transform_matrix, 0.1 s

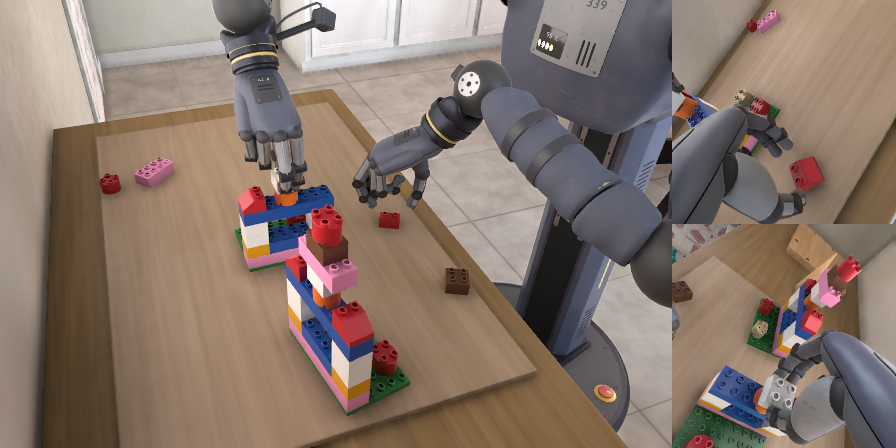R 571 -84 152, -2 2 -100, 30 95 1, 25, tips 14 26 124, 23 66 125, 5 67 125, -10 43 56, -22 42 50. L 400 -57 60, 0 0 -100, -72 69 0, 44, tips 15 -17 124, 23 -76 125, 6 -76 125, -10 -40 66, -21 -39 59. Base. Camera 902 474 576, -47 -63 -62, -81 59 1
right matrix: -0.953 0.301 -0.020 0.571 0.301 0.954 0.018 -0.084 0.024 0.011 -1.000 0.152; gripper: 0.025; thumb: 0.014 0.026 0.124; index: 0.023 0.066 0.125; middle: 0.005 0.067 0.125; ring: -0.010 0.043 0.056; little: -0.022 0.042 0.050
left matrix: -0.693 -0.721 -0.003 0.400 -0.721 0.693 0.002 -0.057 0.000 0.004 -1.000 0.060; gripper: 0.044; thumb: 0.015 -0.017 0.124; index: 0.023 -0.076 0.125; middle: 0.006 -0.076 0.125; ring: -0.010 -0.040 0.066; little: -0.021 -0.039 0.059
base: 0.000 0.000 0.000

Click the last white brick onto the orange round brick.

right matrix: -0.954 0.300 -0.023 0.571 0.299 0.954 0.016 -0.084 0.027 0.008 -1.000 0.139; gripper: 0.011; thumb: 0.018 0.062 0.109; index: 0.022 0.047 0.118; middle: 0.005 0.051 0.118; little: -0.021 0.042 0.050
left matrix: -0.690 -0.724 -0.003 0.400 -0.724 0.690 0.002 -0.057 0.001 0.004 -1.000 0.052; thumb: 0.015 -0.018 0.124; index: 0.023 -0.077 0.125
